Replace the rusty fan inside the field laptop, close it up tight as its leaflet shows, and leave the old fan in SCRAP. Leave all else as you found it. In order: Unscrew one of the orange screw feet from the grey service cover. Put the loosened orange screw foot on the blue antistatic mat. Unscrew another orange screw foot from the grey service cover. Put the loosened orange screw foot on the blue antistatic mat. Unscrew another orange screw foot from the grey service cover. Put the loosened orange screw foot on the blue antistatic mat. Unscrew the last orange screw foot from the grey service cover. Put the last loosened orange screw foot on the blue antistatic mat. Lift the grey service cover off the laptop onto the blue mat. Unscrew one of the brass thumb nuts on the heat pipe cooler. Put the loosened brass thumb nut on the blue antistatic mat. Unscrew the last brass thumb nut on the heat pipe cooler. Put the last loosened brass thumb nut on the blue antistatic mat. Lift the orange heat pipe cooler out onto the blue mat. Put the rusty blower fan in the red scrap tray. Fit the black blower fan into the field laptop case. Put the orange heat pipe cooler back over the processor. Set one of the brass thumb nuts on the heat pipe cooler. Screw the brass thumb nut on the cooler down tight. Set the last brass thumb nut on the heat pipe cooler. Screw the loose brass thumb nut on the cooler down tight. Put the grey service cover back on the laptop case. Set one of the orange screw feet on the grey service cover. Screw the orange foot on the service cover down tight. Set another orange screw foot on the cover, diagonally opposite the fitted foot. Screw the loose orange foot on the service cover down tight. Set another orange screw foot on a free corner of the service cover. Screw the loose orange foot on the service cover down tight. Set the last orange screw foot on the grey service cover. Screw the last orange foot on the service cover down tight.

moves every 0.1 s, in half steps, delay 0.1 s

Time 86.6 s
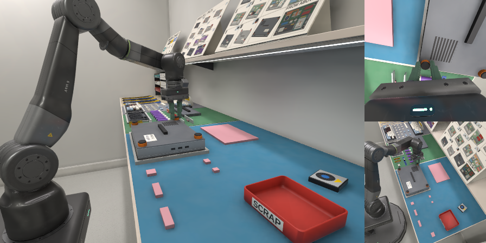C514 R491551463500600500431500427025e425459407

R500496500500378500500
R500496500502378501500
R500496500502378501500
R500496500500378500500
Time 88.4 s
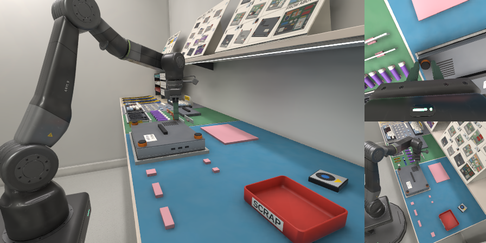C514 R491551463500600500484500401032e425459407

R499498497500622500500
R499498497502622501500
R499498497502622501500
R499498497500622500500
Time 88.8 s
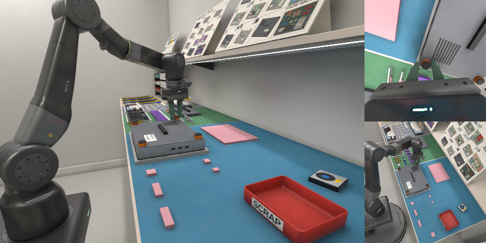C514 R491551463500600501413500451032e425459407

R498498499500622500500
R498498499500622500500
R499498497500622500500
R499498497500622500500
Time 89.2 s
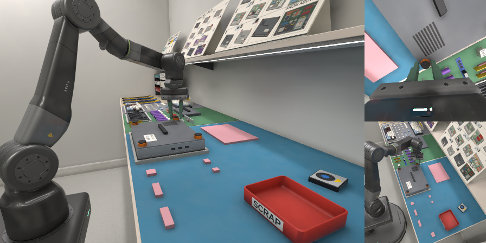C514 R491551463500600500407500537032e425459407

R499500497500622500500
R499498497502622501500
R499498497502622501500
R499498497500622500500
